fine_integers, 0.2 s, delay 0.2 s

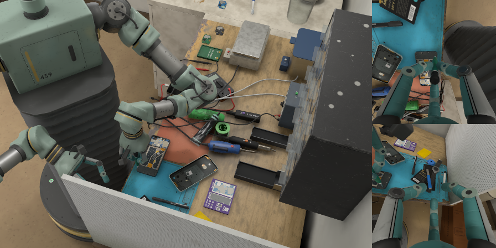R 411 -30 141, 71 50 -50, 49 -86 -15, 36, tips 0 -26 146, 23 13 147, -22 12 146. L 346 123 98, 0 0 -100, -31 -95 0, 7, tips 0 14 146, 10 -5 147, -8 -3 146. Base. Camera 1015 -79 1259, -50 29 -82, 48 87 1
41107,-3008,14115,-23775,-5284,-12944,3550,0,-2593,14647,2282,1315,14679,-2167,1245,14615,34611,12309,9758,31013,-4917,-59,659,0,1420,14617,960,-467,14672,-837,-334,14594,0,0,0

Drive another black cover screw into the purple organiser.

41099,-3010,14124,-23775,-5288,-12946,3574,0,-2535,14609,2228,1325,14621,-2191,1249,14618,34623,12290,9544,31026,-4931,29,1773,100,-1435,12811,-1257,1629,12663,890,1263,13174,-11,9,1
